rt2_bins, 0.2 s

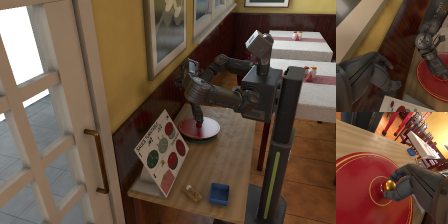R 409 7 92, 1 -1 -100, -71 70 -1, 26, tips 13 20 104, 20 58 105, 5 59 105, -8 34 55, -18 33 50. L 468 130 360, 0 0 -100, -87 50 0, 24, tips 13 -14 104, 13 -65 105, 5 -36 63, -8 -34 55, -17 -33 50. Base. Camera -182 1426 994, 44 -76 -47, -87 -49 -3

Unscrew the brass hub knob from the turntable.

0 128 129 128 129 130 219 223 128 134 127 128 126 127 128 125 128 128 128 126 129 127 127 128 128 128 128 128 128 178 128 128 128 128 128 128 128 128 128 128 128 128 128 128 128 128 128 128
